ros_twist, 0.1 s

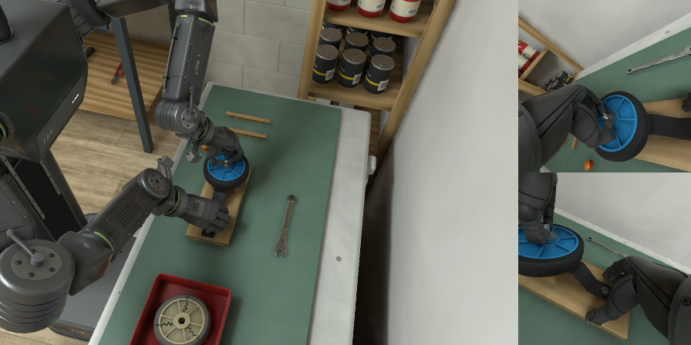R 454 -53 47, 1 37 -93, 100 -1 1, 65, tips 13 1 105, 18 78 105, 4 78 105, -10 79 102, -23 80 90. L 465 61 98, 0 0 -100, -83 -56 0, 4, tips 15 -27 91, 15 -50 92, 5 -37 62, -8 -34 56, -18 -33 50. Base. Camera 636 -547 886, -9 60 -79, 98 21 5

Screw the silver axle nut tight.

right_twist: {linear: {x: 0.000, y: 0.000, z: 0.000}, angular: {x: 0.00, y: 0.00, z: 0.00}}
right_gripper: {position: 0.065}
right_thumb: {thumb_x: 0.000, thumb_y: 0.000, thumb_z: 0.000}
right_index: {index_x: 0.000, index_y: 0.000, index_z: 0.000}
right_middle: {middle_x: 0.000, middle_y: 0.000, middle_z: 0.000}
right_ring: {ring_x: 0.000, ring_y: 0.000, ring_z: 0.000}
right_little: {little_x: 0.000, little_y: 0.000, little_z: 0.000}
left_twist: {linear: {x: 0.000, y: 0.000, z: 0.000}, angular: {x: 0.00, y: 0.00, z: -0.81}}
left_gripper: {position: 0.005}
left_thumb: {thumb_x: 0.000, thumb_y: 0.000, thumb_z: 0.000}
left_index: {index_x: -0.005, index_y: 0.015, index_z: 0.001}
left_middle: {middle_x: 0.000, middle_y: 0.000, middle_z: 0.000}
left_ring: {ring_x: 0.000, ring_y: 0.000, ring_z: 0.000}
left_little: {little_x: 0.000, little_y: 0.000, little_z: 0.000}
cmd_vel: {linear: {x: 0.000, y: 0.000}, angular: {z: 0.00}}
